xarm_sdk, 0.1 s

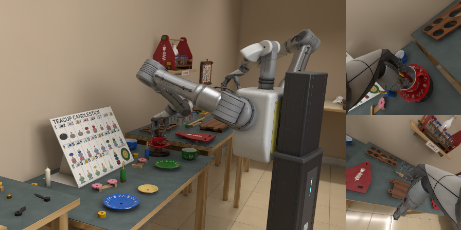R 503 -487 331, 0 0 -100, 100 0 0, 104, tips 9 -10 133, 25 112 135, 7 113 135, -11 113 131. L 651 -20 108, 1 0 -100, -96 -30 -1, 14, tips 16 -36 133, 26 -67 135, 5 -67 135, -11 -47 60. Base. Camera -585 1363 570, 63 -76 -19, -76 -65 5
right.set_servo_cartesian([502.5, -486.9, 330.8, -179.9, -0.1, 90.0])
right.set_gripper_position(850)
right.move_thumb(8.8, -10.0, 133.1)
right.move_index(24.9, 112.3, 134.9)
right.move_middle(6.5, 112.7, 135.3)
right.move_ring(-11.4, 113.1, 131.3)
left.set_servo_cartesian([650.5, -19.5, 108.1, -179.5, 0.1, -72.8])
left.set_gripper_position(118)
left.move_thumb(16.3, -36.3, 133.5)
left.move_index(26.0, -66.7, 135.2)
left.move_middle(4.6, -67.1, 134.9)
left.move_ring(-10.7, -46.9, 60.2)
base.move(0.0, 0.0, 0.0)

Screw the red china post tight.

right.set_servo_cartesian([502.3, -487.0, 330.9, -180.0, -0.1, 90.0])
left.set_servo_cartesian([651.3, -19.7, 107.5, -179.8, -0.1, -73.6])
left.set_gripper_position(2)
left.move_thumb(16.3, -53.3, 127.5)
left.move_index(24.0, -56.2, 131.7)
left.move_middle(5.6, -58.2, 130.9)
left.move_ring(-10.7, -47.0, 60.2)
base.move(0.0, 0.1, 0.0)
